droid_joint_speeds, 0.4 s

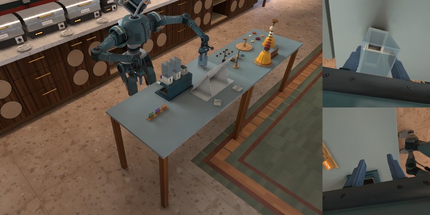R joints 94 69 -104 118 86 -80 -41, 389 -303 180, 1 0 -100, -100 1 -1, 48. L joints 82 68 -103 80 91 -69 10, 460 470 101, 0 -1 -100, -4 -100 1, 58. Torso joints 443. Base. Camera 1735 -1332 1362, -55 52 -66, 70 71 -2

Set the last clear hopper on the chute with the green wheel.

[0.00, 0.00, 0.00, 0.00, 0.00, 0.00, 0.00, 0.57, 0.16, 0.05, 0.10, 0.18, -0.03, -0.26, 0.13, 0.51, 0.000, 0.000, 0.000, 0.000]
